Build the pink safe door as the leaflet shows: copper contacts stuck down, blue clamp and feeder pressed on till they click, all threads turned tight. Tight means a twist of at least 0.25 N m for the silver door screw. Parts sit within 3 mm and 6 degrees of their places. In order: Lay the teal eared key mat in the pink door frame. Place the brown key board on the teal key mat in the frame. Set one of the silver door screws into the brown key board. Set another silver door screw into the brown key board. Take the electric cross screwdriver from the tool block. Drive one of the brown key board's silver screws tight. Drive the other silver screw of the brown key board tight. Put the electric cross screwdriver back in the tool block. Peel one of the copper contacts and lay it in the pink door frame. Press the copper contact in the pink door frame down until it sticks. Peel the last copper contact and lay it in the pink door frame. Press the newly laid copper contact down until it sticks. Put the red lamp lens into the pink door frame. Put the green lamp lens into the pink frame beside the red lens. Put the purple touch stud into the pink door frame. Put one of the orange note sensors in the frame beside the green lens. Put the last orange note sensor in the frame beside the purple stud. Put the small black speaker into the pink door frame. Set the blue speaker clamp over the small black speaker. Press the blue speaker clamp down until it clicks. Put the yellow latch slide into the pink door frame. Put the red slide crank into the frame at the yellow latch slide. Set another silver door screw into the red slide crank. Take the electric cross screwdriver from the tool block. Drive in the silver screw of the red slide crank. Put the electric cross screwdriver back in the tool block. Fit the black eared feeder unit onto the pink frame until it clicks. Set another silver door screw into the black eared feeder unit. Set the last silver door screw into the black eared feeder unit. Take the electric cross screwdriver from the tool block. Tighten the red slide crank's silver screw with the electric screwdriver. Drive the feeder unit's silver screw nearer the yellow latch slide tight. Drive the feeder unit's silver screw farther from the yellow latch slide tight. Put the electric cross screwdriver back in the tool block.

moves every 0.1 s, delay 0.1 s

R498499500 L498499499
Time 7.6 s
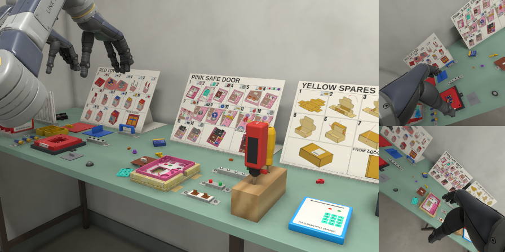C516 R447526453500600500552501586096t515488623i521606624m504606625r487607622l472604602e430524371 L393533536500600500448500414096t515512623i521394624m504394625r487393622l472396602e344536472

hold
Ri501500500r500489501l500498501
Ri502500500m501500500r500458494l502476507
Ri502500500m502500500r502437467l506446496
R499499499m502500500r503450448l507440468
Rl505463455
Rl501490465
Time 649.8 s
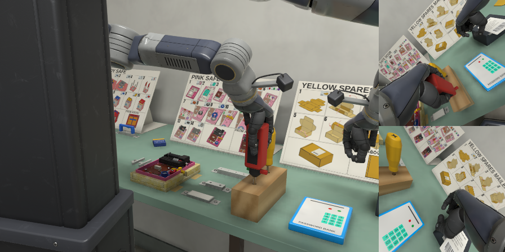C516 R598580433500600500509500600005t517532606i518562608m506543574r490540566l479539559e586504334 L541570433500600500440500420035t516478624i522428626m504428625r487429621l472414610e458512453

hold
Ll500501500
Rt504502501i500503501m500500502
Rt524513502i498520509m499500514r500499504l500500501
Rt541530495i500551507m497529546r498509534l500499513
Rt542545482i505565495m497582543r493550554l493522540
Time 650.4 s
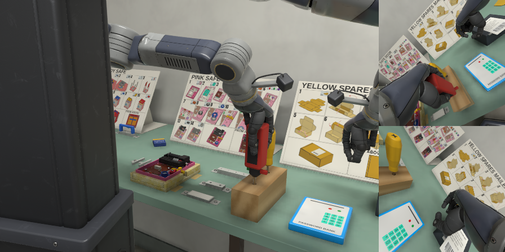C516 R598580433500600500509500600011t551551607i516599619m504556610r490541589l479537569e586504334 L541570433500600500440500420035t516478624i522428626m504428625r488429621l472415610e458512453

Rt522552470i509556480m499601513r493594532l481565536
Rt499544471i509530482m501574485r494593495l479577512
Rt486528481i505512489r498555477l487559485
Rt491510493i501500501m500506495l497524485
Rt495494505i494478519m499480512r500495504l500506495
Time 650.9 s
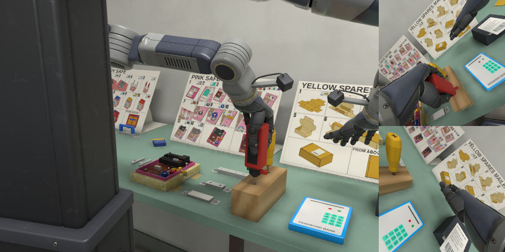C516 R598580433500600500509500600025t557603574i526641600m504647609r482643599l459620588e586504334 L541570433500600500440500420035t516478624i522428626m504428625r488429621l472415610e458512453

Rt495478512i491445530m499433515r503450521l503480513
Rt485464512i492420522m501405482r506409501l512438511
Rt474456503i497431506m503425456r507413461l517423481
Rt472463495i501461497m502466458r505451451l513446458
Rt480476495i501487497m501493481
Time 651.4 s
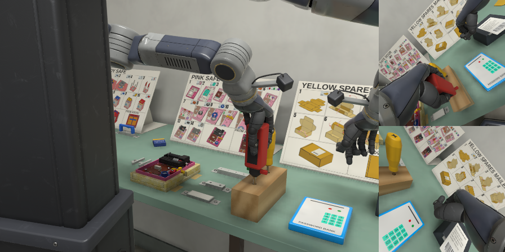C516 R598580433500600500509500600000t532556585i517552626m506545583r490541579l475540576e586504334 L541570433500600500440500420035t516478624i522428626m504428625r488429621l472415610e458512453

Rt491490497i500496499m500498493l503498485
Rt497497498i500496499m500500495r500500494l501500496
Rt498498499i500498499r500501495 L499495499
L499489499
R495493501500500501500 L499480499
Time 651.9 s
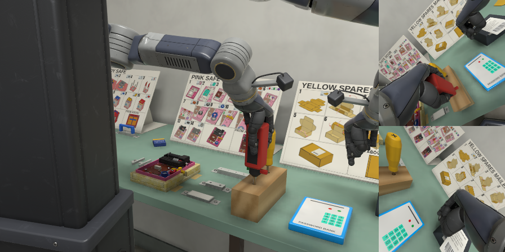C516 R598579433499600500509500600000t521544581i518546624m506544575r490540566l478539560e586504334 L541567433500600500440500420035t516478624i522428626m505428626r488429621l472415610e458512453

R487483504501501502500 L499473499
R479472507501502504500i500502501 L498469500e503486505
R473463510501503506500i500502501 L498470500e504485505
R470459512501503507500 L498469500e504485504
R469458513501503508500 L499467499e505485503
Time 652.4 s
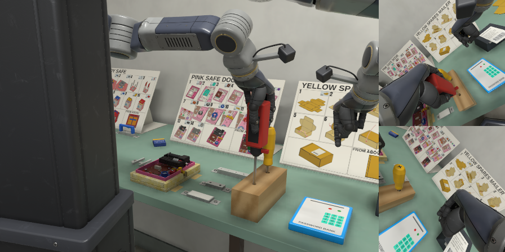C516 R587564438491600502513500599000t521544581i518547624m506544575r490540566l478539560e588498334 L541553433500600500440500420035t516478624i522428626m505428626r488429621l472415610e459505455

R468458513501503508500 L497465501500502500500e500484506
R467460513501503508500 L491466505500505500500e492485510
R463465514501503508500 L483475512500509500500e479490515
R458473516501504508500 L475491519500514500500e462499519
R454481518502504508500 L470502523500517500500e450505519
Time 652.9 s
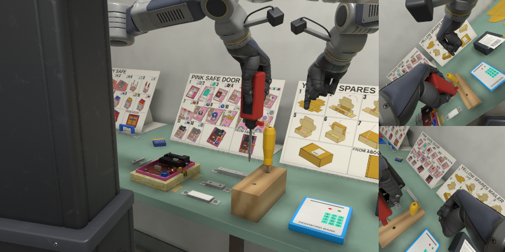C516 R568545446477597504519500598000t521544581i518548625m506544575r490540566l478539560e592492341 L535540438500600500430500429035t516478624i522428626m505428626r488429621l472415610e450500462

R451490520502503508500 L468506523500518500500e447506515
R451496520502503508500 L469507522499519500500e446506510
R451499519502503508500 L470507522499519500500e447505506
R452504518502503508500 L470506522500518500500e449503502
R453511518502504508500 L470506523500518500500e450501499
